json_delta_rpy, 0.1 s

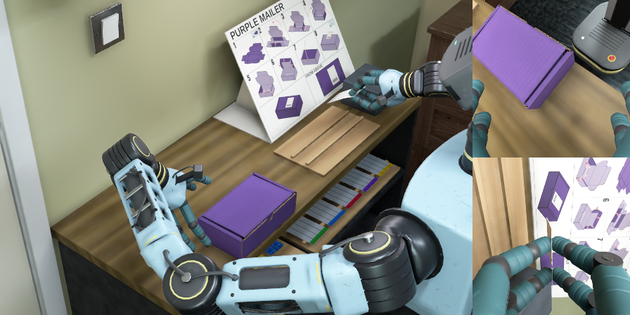R 538 -403 933, 87 9 -48, 48 4 88, 0, tips 19 -5 130, 19 7 130, -19 7 130, -19 -5 130. L 514 169 918, -26 -54 -80, -68 69 -25, 112, tips 19 75 126, 19 -73 127, -19 -73 127, -19 72 127. Base. Camera -275 907 1879, 54 -58 -61, -73 -69 1

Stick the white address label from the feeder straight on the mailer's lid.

{"right": {"position": {"x": 1.7, "y": 29.1, "z": 0.3}}, "left": {"position": {"x": 2.0, "y": -3.4, "z": -0.3}, "rotation": {"roll": 0.3, "pitch": -1.0, "yaw": -1.2}}}
